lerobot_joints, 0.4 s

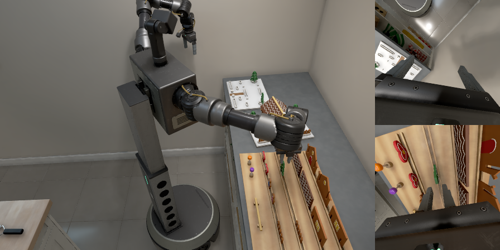R joints 102 68 -124 109 -67 -4 -109, 414 -482 126, 0 -1 -100, 85 -52 0, 24. L joints -31 130 25 114 -64 25 139, 441 455 333, 0 0 -100, 0 100 0, 110. Torso joints 904. Base. Camera -332 -1048 1189, 31 68 -67, 87 -49 -10
{"right_j1.pos": 101.6, "right_j2.pos": 67.7, "right_j3.pos": -124.1, "right_j4.pos": 109.4, "right_j5.pos": -66.8, "right_j6.pos": -3.5, "right_j7.pos": -109.0, "right_grip.pos": 22, "left_j1.pos": -31.0, "left_j2.pos": 129.8, "left_j3.pos": 24.5, "left_j4.pos": 113.7, "left_j5.pos": -63.8, "left_j6.pos": 25.0, "left_j7.pos": 138.8, "left_grip.pos": 100, "t1.pos": 904.3, "forward.pos": 0.0, "left.pos": 0.0, "turn_left.pos": 0.0}

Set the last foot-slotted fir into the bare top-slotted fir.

{"right_j1.pos": 97.7, "right_j2.pos": 67.4, "right_j3.pos": -124.5, "right_j4.pos": 107.5, "right_j5.pos": -62.7, "right_j6.pos": -5.3, "right_j7.pos": -110.7, "right_grip.pos": 22, "left_j1.pos": -31.1, "left_j2.pos": 129.9, "left_j3.pos": 24.6, "left_j4.pos": 113.7, "left_j5.pos": -63.8, "left_j6.pos": 25.1, "left_j7.pos": 138.8, "left_grip.pos": 100, "t1.pos": 904.3, "forward.pos": 0.0, "left.pos": 0.0, "turn_left.pos": 0.0}
